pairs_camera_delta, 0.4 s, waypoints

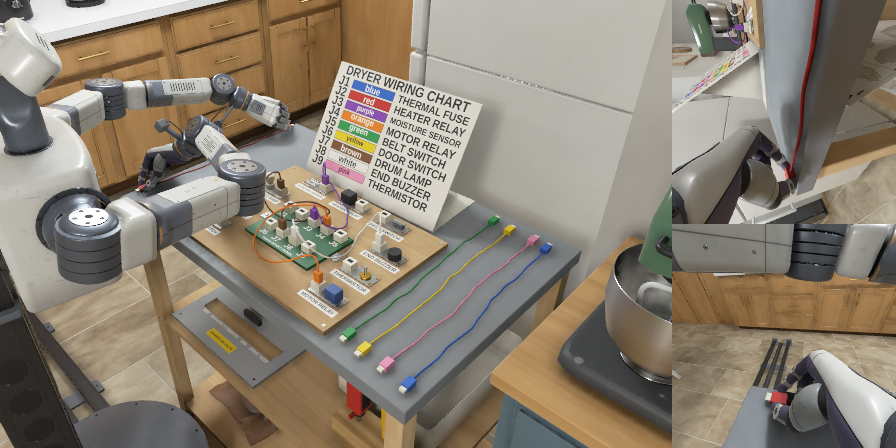R -492 -100 1517, -49 87 11, -63 -43 64, 5, tips 16 33 124, 16 60 125, 6 44 67, -10 41 59, -21 40 54. L -151 -297 1794, 59 18 79, -69 -40 60, 4, tips 15 -33 124, 16 -59 126, 7 -44 65, -10 -41 58, -22 -41 53. Base. Camera 789, -2 -82 -57

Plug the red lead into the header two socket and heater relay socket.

R: position x=+2 y=-14 z=-8 rotation rx=+0.1 ry=+0.1 rz=-0.2 grip=-5 thumb thumb_x=+0 thumb_y=+5 thumb_z=-1 index index_x=+1 index_y=-4 index_z=-1 middle middle_x=+0 middle_y=+0 middle_z=-1 ring ring_x=+0 ring_y=+0 ring_z=+0 little little_x=+0 little_y=+0 little_z=+0 | L: position x=-3 y=-9 z=-10 rotation rx=-0.1 ry=-0.1 rz=+0.2 grip=-4 thumb thumb_x=+2 thumb_y=-12 thumb_z=-4 index index_x=+2 index_y=+13 index_z=-4 middle middle_x=+0 middle_y=-1 middle_z=-2 ring ring_x=+0 ring_y=-2 ring_z=-2 little little_x=+0 little_y=-1 little_z=-2 | base forward=+0 left=+0 turn_left=+0.0
